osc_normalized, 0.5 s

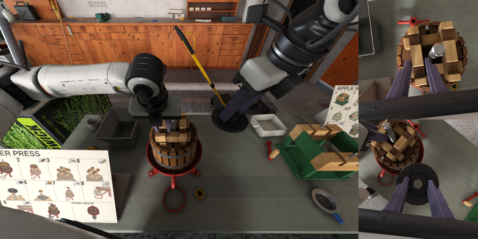R 447 -46 399, 24 24 -94, 70 -71 0, 40. L 448 162 282, 35 9 -93, 25 -97 0, 31. Base. Head 15 44. Camera 150 21 637, 69 19 -70, 26 -97 0

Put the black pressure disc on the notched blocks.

[0.000, 0.000, 0.000, 0.000, 0.000, 0.000, 0.53, -0.126, -0.258, 0.285, -0.006, 0.000, -0.035, 0.52, 0.000, 0.000, 0.000, 0.000, 0.000]
